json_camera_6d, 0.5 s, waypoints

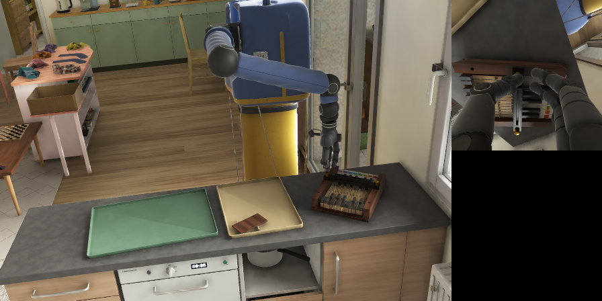R 437 62 2036, 10 88 46, 47 -45 76, 13, tips 0 -18 176, 15 18 178, -15 17 178. Base. Camera 1131, -8 -89 -45
{"arm": {"position": [0.437, 0.062, 2.036], "rotation": [-0.875, -0.145, 0.461, 0.473, -0.452, 0.756], "gripper": 0.013, "thumb": [0.000, -0.018, 0.176], "index": [0.015, 0.018, 0.178], "middle": [-0.015, 0.017, 0.178]}, "base": [0.000, 0.000, 0.000]}

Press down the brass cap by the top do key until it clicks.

{"arm": {"position": [0.439, 0.079, 2.045], "rotation": [-0.875, -0.147, 0.461, 0.474, -0.452, 0.756], "gripper": 0.015, "thumb": [0.000, -0.019, 0.177], "index": [0.015, 0.018, 0.178], "middle": [-0.015, 0.017, 0.178]}, "base": [0.000, 0.000, 0.000]}
